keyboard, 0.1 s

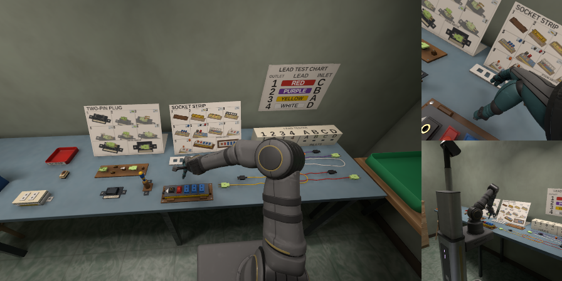R -133 639 476, -37 93 -1, -6 -1 100, 70, tips 12 -2 105, 18 81 106, 4 82 105. Base. Camera 724, 0 68 73, 100 0 0

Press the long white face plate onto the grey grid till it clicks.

> a1 f1 w21 l4
